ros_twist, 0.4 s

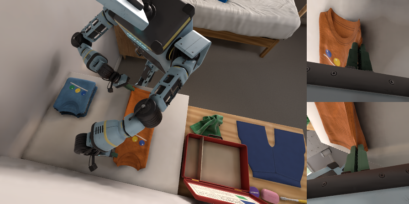R 265 48 44, -39 56 -73, 43 -59 -69, 3. L 600 296 55, -27 42 -86, 52 -69 -50, 4. Base. Camera 554 485 915, -34 -28 -90, -71 70 5

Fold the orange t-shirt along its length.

right_twist: {linear: {x: 0.015, y: -0.020, z: -0.022}, angular: {x: -0.04, y: 0.01, z: -0.05}}
right_gripper: {position: 0.000}
left_twist: {linear: {x: 0.030, y: -0.036, z: -0.037}, angular: {x: -0.03, y: 0.02, z: -0.05}}
left_gripper: {position: 0.001}
cmd_vel: {linear: {x: 0.000, y: 0.000}, angular: {z: 0.000}}
